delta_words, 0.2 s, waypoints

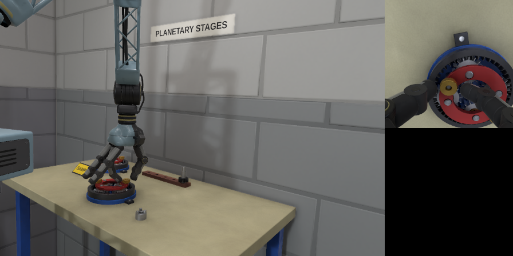R -210 276 934, 0 100 1, -79 1 -62, 31, tips 0 -28 176, 30 122 159, 0 26 178, -30 123 159. Base. Camera 348, 1 11 99, 100 -5 0

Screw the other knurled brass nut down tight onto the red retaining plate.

R right 1 down 2 tipnear 2 ccw 5 tipleft 2 close 1t500500500i500504497m500500500r500502498 B500500500
